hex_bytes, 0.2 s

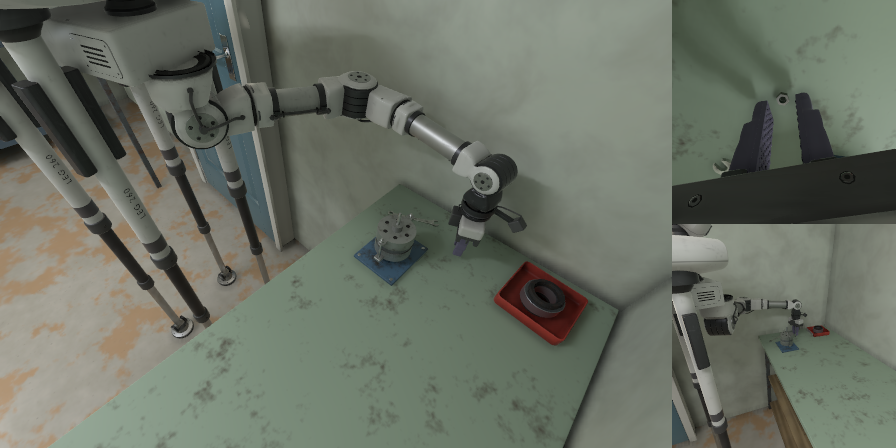R 307 596 473, 1 100 0, -37 1 -93, 21. Base. Camera 624, 1 74 68, 100 -1 0

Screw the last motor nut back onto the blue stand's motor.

80C7FA82881681280FCF3800800800
